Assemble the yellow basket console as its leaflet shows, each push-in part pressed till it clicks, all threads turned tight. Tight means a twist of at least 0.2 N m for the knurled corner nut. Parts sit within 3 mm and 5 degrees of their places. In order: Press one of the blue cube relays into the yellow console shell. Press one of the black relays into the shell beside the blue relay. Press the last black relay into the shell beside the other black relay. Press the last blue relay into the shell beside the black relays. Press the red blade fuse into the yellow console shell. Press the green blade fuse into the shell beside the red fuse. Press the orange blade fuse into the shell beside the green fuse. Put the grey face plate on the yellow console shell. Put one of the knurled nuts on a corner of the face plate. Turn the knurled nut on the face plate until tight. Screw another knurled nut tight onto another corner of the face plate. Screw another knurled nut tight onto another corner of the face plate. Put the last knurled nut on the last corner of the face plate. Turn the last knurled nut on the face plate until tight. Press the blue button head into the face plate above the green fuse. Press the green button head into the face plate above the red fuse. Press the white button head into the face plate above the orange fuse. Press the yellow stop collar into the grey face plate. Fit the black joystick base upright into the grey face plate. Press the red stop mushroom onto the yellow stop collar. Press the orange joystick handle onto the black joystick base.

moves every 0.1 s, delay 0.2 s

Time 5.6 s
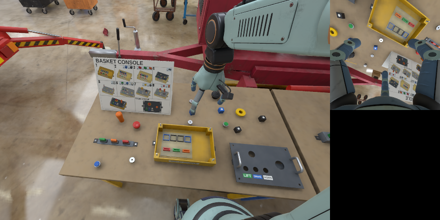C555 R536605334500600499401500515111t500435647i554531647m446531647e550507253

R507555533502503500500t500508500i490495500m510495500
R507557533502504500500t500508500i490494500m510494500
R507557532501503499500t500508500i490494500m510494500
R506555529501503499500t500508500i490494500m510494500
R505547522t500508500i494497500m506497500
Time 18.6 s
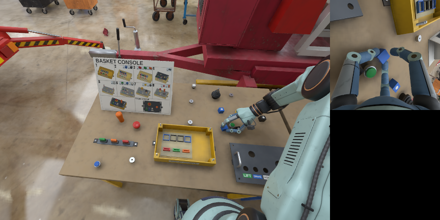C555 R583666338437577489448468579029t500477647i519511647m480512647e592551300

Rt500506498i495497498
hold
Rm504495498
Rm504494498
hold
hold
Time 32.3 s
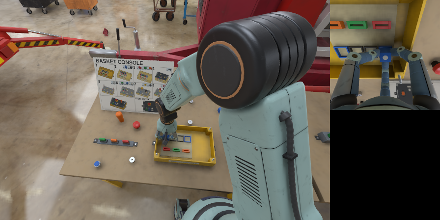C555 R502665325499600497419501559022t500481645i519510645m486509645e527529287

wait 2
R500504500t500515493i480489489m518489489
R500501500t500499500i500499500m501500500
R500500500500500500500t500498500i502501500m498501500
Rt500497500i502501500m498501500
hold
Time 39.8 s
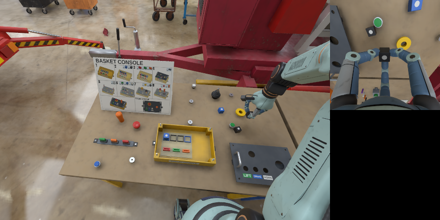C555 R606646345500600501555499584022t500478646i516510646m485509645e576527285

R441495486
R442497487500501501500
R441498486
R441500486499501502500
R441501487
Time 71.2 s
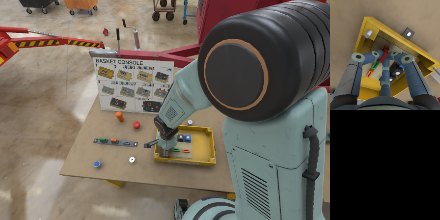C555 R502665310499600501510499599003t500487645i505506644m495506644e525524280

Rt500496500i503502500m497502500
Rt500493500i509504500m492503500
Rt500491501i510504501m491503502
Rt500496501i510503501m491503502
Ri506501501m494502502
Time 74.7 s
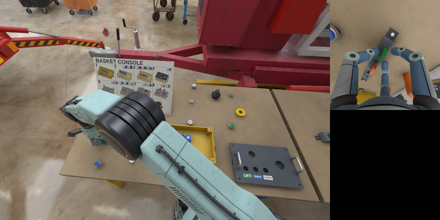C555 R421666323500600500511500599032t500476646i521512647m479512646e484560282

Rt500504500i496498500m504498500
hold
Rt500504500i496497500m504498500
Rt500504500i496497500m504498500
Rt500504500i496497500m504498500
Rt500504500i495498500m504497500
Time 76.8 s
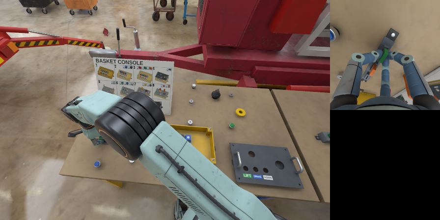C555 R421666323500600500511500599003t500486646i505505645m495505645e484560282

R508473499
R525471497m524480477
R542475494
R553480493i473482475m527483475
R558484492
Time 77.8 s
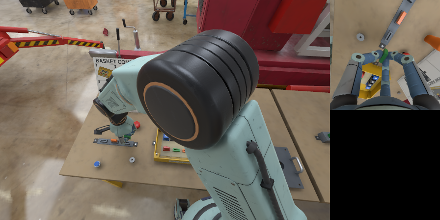C555 R460648317499600501511500599003t500486646i505505645m495505645e509529276

R561499492
R560502491500499499500
R559505492
R557512492
R553518493
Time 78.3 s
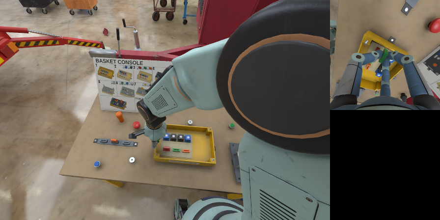C555 R493648312499600501510499599003t500486646i505505645m495505645e527518271

R538524495
R520525497
R508516499
R502505500
hold
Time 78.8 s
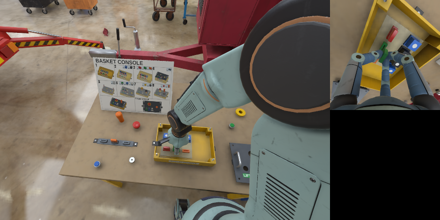C555 R514659309499600500510500600003t500486646i505505645m495505645e534518275

hold
R500504500499500499500
R500508499499500498500
R500509499
R500507500
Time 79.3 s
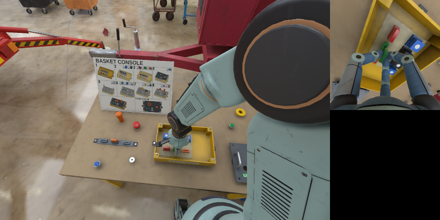C555 R514660309501600500510500599003t500486646i505505645m495505645e534519276

R500504500
hold
R500501500
hold
R500501500
R500503500
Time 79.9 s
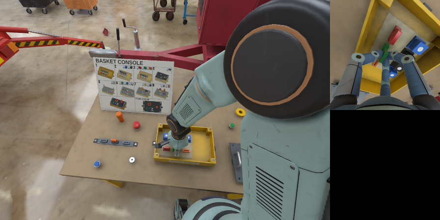C555 R514663309502600500510500600003t500486646i505505645m495505645e532521279

R500506500
R500507500
R500507500
R500507500
R500508500
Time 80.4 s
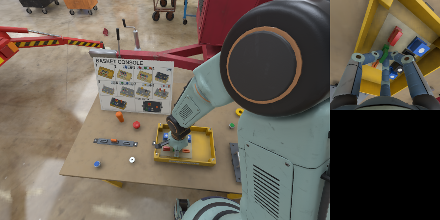C555 R514664309501600500510500600003t500487645i505505645m495505645e532522280

hold
hold
R500502500t500519489i478485482m521486482
R500500500t500507497i492495495m508495495
Rt500499500i501500500m499500500
Rt500497500i503501500m498501500
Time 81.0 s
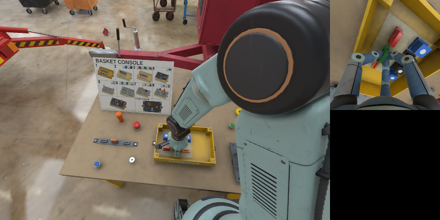C555 R514665309501600500510500600003t500487645i505505645m494505645e531522281

Rt500495500i504502500m496502500
Rt500491500i510504500m490504500
Ri513505501m488504501
Rt500498500i510503501m491503501
R499497500t500499500i507503501m493503501
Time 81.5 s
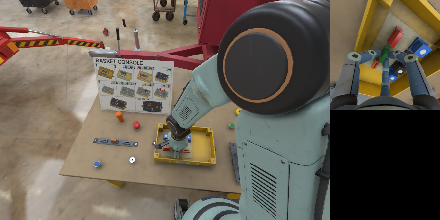C555 R514665309502600500510500599018t500478646i512509645m488509645e531522281

R493486501t500499501i503501501
R484475503
R466474505
R449479508
R440484509
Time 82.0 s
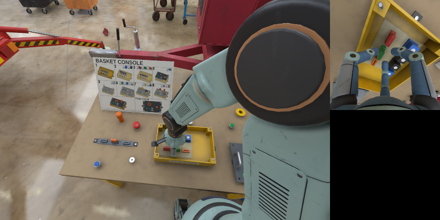C555 R509658310501600500510500599033t500475647i521512647m479512646e532519276

R438488509
R436491510500500501500
R436494509
R436497509
R434499510500500502500
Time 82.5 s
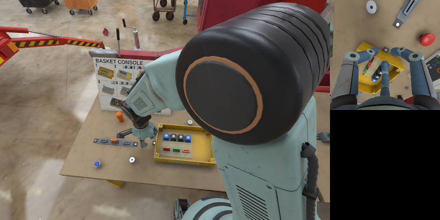C555 R476650315502600500510500599033t500475647i521512647m479513646e519523274

R435504510
R439509509
R453516507
R470519505
R485513503
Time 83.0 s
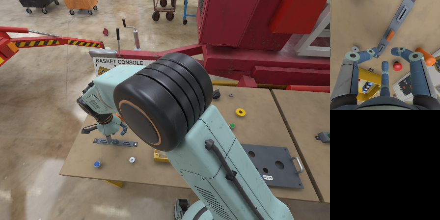C555 R441652320501600499510501600033t500475647i521512647m479513646e500537278

hold
hold
hold
hold
hold
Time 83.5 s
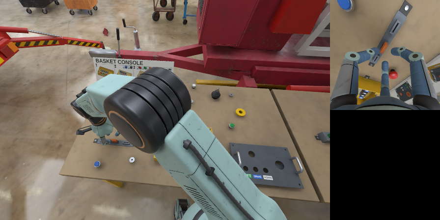C555 R435656321500600500510500600033t500475647i521512647m479513646e494545280

R500511500
R500521501
R500523501
R500520500
R501511500
R501503500
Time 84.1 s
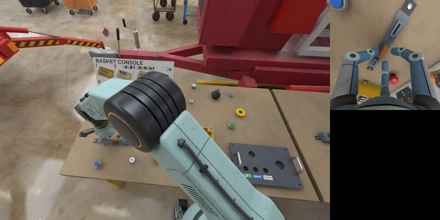C555 R435663321500600500510500599033t500475647i521512647m479513646e492548281

R500500500
Rt500505500i496497500m504498500
hold
Rt500506500i495497500m504498500
Rt500505500i495497500m504497500
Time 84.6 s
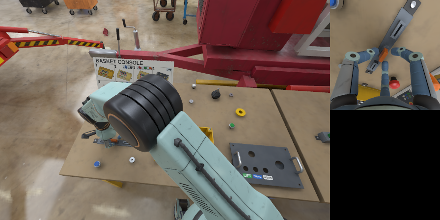C555 R436666321500600500510500599032t500476647i520512647m479512646e491550282

Rt500505500i495498500m504497500
Rt500505500i495497500m504497500
Rt500505500i495497500m504498500
Rt500501499i495497499m504498500
Rt500500499i494496499m504497500
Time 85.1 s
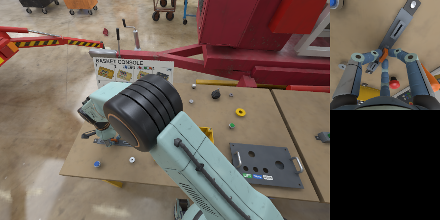C555 R436666321500600500510500600016t500485647i513508647m485508646e491550282

Rt500503498i497498498m501499499
Rt500515494i488492492m512492492
Rt500525487i477486482m523486483
Rt500529482i471481474m529482476
Ri475481477m524482479
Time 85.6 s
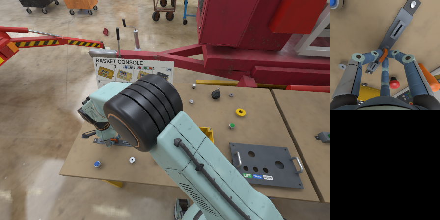C555 R436666321500600500510500600009t500486647i508506646m490507646e491550282

Ri476480477
Rm522482480
Ri477480478
R500497500
R502485500
R508474499i478479478m521481480
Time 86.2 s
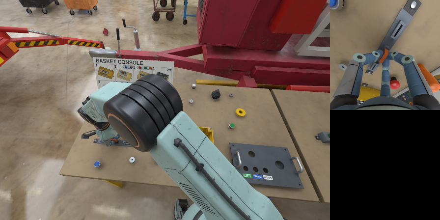C555 R436666321500600500510500600003t500487646i505506645m494506644e491550282

R525471497
R541476494
R550480493
R556484492
R557488492t500528482i479478479m520481481
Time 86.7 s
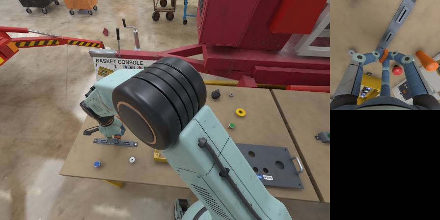C555 R445654320500600500510500600003t500487646i505506645m494506644e500538279

R559490492
R560492492
R560494491
R560496491t500528481i480478479m519480482
R559498492
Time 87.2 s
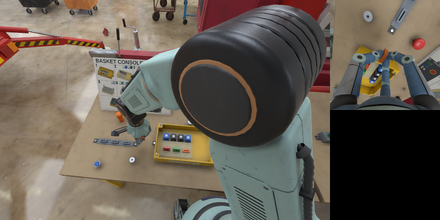C555 R477648315499600500510500600003t500487646i505506645m494506644e520522274

R559502492
R558506492
R556513492t500529481i481477480m518480482
R550519493
R536524495
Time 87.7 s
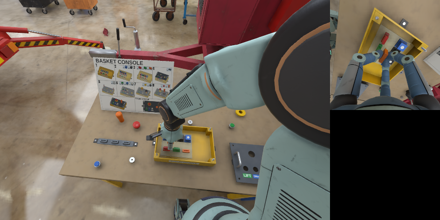C555 R510648310499600500510500600003t500487646i505506644m494506644e536514268

R520525498
R508515499t500529480i482477480m517480483
R502505500
hold
Ri483476481m516480484
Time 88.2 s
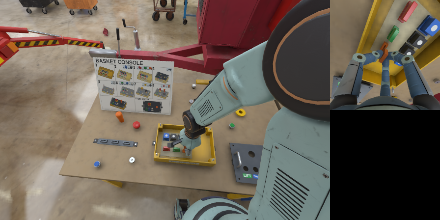C555 R526659307500600499510501600003t500487646i505506645m494506644e540517275

hold
R499504500500500499500
R499507499
R499508499
R500508500i484476482m515480485
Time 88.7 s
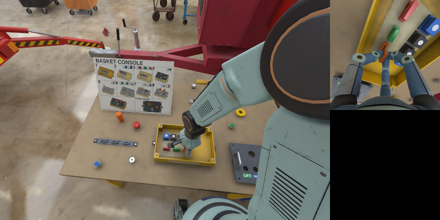C555 R526660308501600500510500600003t500487646i505505645m494506644e540517276

hold
hold
hold
R500504500t500530479i485475482m514479485
R500506500
R500507500
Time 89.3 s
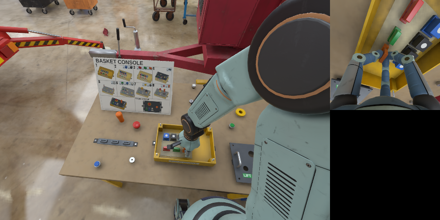C555 R526662307501600500510500600003t500487646i505505645m494505644e539519278

R500507500i486475483m513479486
R500508499
R500508500
hold
hold
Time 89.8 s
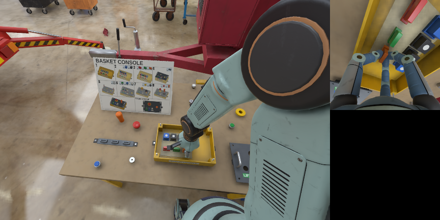C555 R526665308501600500510500600003t500487646i505505645m494505644e538521281

R500502500t500516491i491488492m508490493
R500500500t500499500i499500500m501500500
Rt500498500i502501500m498501500
Rt500496500i504502500m497502500
Rt500493499i511505500m492503500
Rt500492500i513505501m489504502
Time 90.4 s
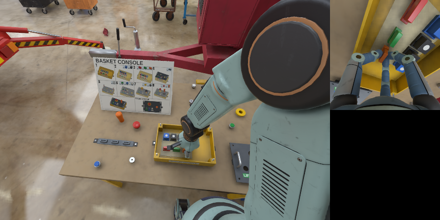C555 R526665308501600500510500600007t500485647i506507645m493507644e538521280

Rt500496500
Ri505501502
R500497500500499500500t500494500i507503501m492504501
R503483500500498500500t500482500i516509500m483509500
R509469499500495500500t500475500i522513500m477513500
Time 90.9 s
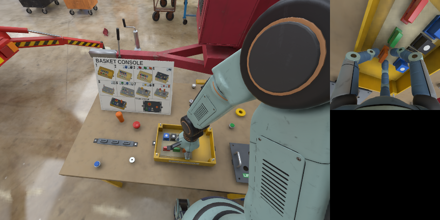C555 R526665308501600500510500600028t500477646i519512646m482511646e538521281

R525464495500489500500
R541466491500483500500i511506500
R551472490500480500500
R555480489500480499500
R559486488499479499500
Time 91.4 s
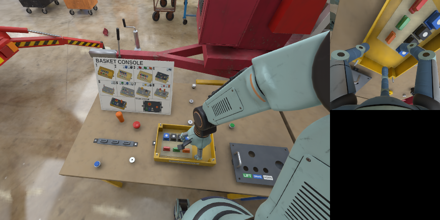C555 R536650305500600500493500600079t500452646i541524647m459523646e547511265

R559491489499479499500
R560496488500480499500
R561500488500480499500
R562504488499479498500
R560509488499479498500
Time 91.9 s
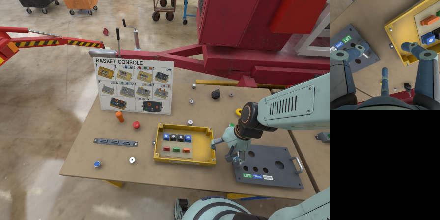C555 R568643299499600501456499590081t500451646i542524647m458524646e556507252

R557517488499479498500
R553524489500480498500
R536528493500485499500
R521529495499490499500
R508518498499495498500
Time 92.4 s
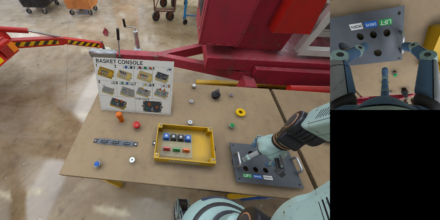C555 R599649292499600501425499566081t500451646i542524647m458524646e570511260

R502506500
hold
hold
R500507497
R500514495
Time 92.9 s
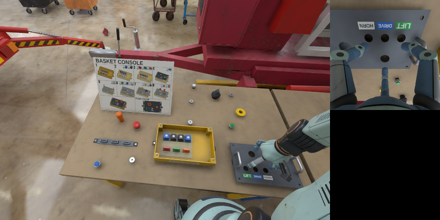C555 R604657291500600500419500558081t500451646i542524647m458524646e578516266

R500517496
R500517498
R499516499
R499513500
R500508500
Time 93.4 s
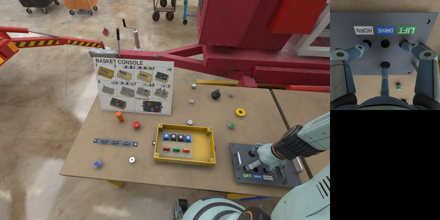C555 R604664289500600500419500559081t500451646i542524647m458524646e582519271

hold
hold
Rt500505500i496497500m505498500
hold
Rt500505500i496498500m504497500
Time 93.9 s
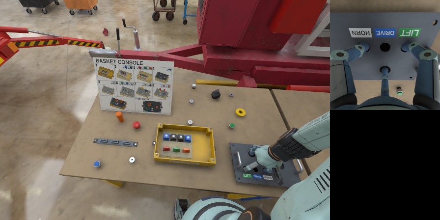C555 R604668289500600500419500559081t500452646i542524647m458524646e585522274

Rt500499500i500501500m504497500
Rt500499500m504497500
Rt500506499i493495499m506497499
Rt500512498i485491497m512493497
Rt500517497i480488495m516491495
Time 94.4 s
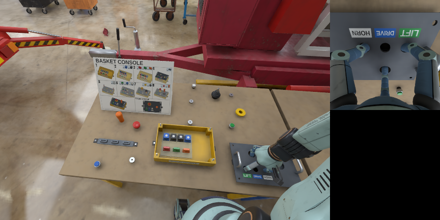C555 R604668289500600500419500559073t500454646i540524647m465520646e585522274

Rm514492496
hold
Rt500514497i483487495
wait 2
R500490500
R498480501
R491472502
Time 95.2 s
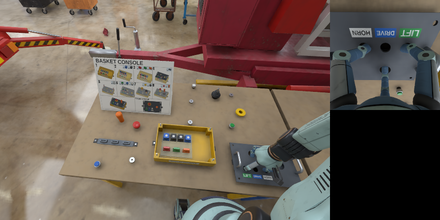C555 R604667289500600500419500558066t500457646i537523646m468518645e585522274

R483469505
R474471508i484486496
R468478510
R464483511
R462487511
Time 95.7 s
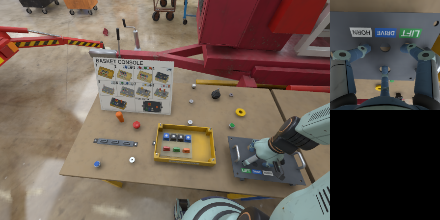C555 R595653292500600500419500559066t500457646i537523646m468518645e572513264

R461490511
R460492512
R460493512
R460495512i484485495m512494497
R460496513
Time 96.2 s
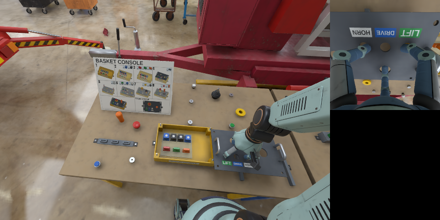C555 R574647299501600499419501559066t500457646i537523646m468518645e560509258

R459497513
R459499512
R458500512
R459501512
R460502512
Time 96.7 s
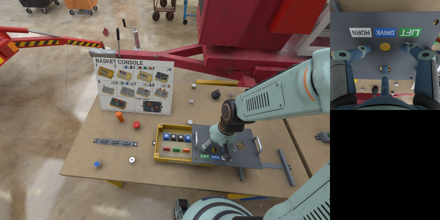C555 R552645305501600499419501559066t500457646i538522646m469518646e553509259

R462504512
R464506511
R471508509
R481509506
R491506503
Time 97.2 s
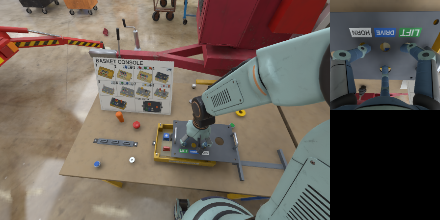C555 R531647312501600499419501559066t500457646i538522646m469518646e546512266

hold
hold
hold
R493500500
R485500501501500499500
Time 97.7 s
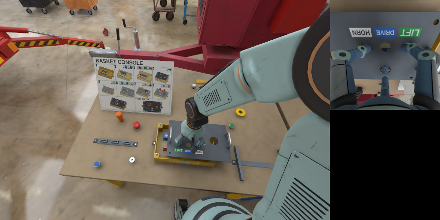C555 R528650313500600500419500559066t500457646i538522646m469518646e543514269

R482500501501500498500
R483500501
R483501501500500499500
R483501501t500515497i484485496m511492497
R484503501500500499500
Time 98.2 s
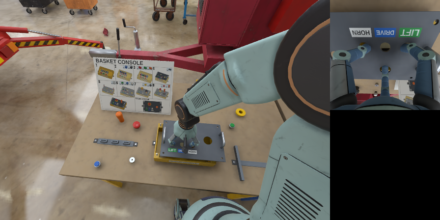C555 R520650313502600500419501559066t500457646i538522646m469518646e540515270

R486506501
R492509501
R498511500
R500507499
hold
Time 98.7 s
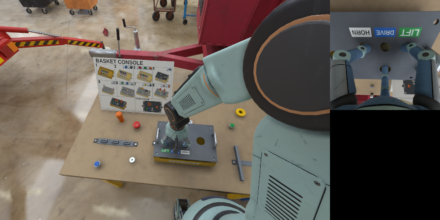C555 R513654314503600500419502559066t500456646i538522646m469518646e535517274

R500499499500500499500
hold
R500499500
hold
R500502500
R500505500
